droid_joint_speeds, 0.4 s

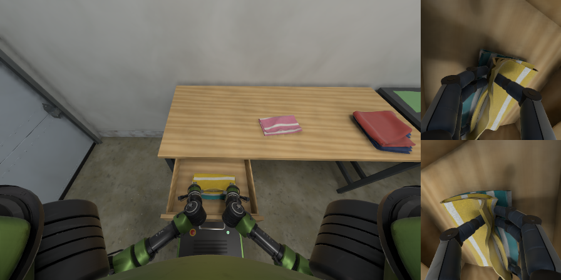R joints -50 -33 123 -53 -65 -103, 320 -106 713, 29 0 -96, -93 21 -29, 8, tips 0 -13 143, 12 13 145, -12 12 145. L joints -55 -29 120 -54 -70 -102, 325 75 713, 30 0 -95, 93 21 29, 7, tips 0 12 143, 12 -12 145, -12 -12 145. Torso joints 538. Base. Head 0 54. Camera 103 0 1534, 58 0 -81, 0 -100 0

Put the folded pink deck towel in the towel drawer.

[0.06, 0.05, 0.09, 0.33, -0.19, -0.29, 0.60, 0.000, -0.033, 0.004, 0.000, 0.028, 0.002, 0.000, 0.033, 0.002, 0.06, 0.06, 0.09, 0.33, -0.18, -0.28, 0.59, 0.000, 0.037, 0.005, 0.000, -0.032, 0.002, 0.000, -0.031, 0.002, 0.000, 0.000, 0.000, 0.000, 0.00, 0.00]
